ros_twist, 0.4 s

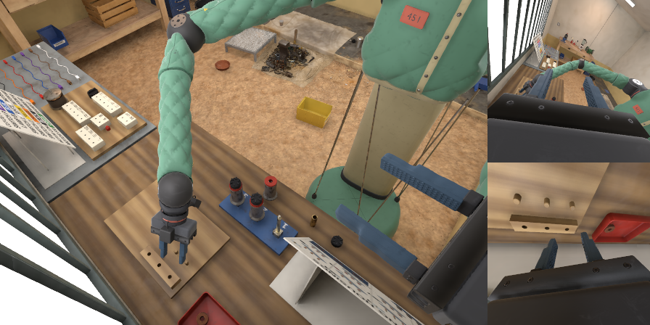R 943 -267 95, 48 16 -86, -33 94 0, 46. L 839 93 637, -18 -98 -10, -95 15 26, 60. Base. Camera 1029 100 888, -45 -41 -79, -62 78 -5

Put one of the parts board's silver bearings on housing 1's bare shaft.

right_twist: {linear: {x: -0.101, y: -0.233, z: -0.002}, angular: {x: 0.00, y: 0.01, z: -1.28}}
right_gripper: {position: 0.046}
left_twist: {linear: {x: -0.001, y: 0.000, z: 0.001}, angular: {x: 0.00, y: 0.00, z: 0.00}}
left_gripper: {position: 0.060}
cmd_vel: {linear: {x: 0.000, y: 0.000}, angular: {z: 0.000}}
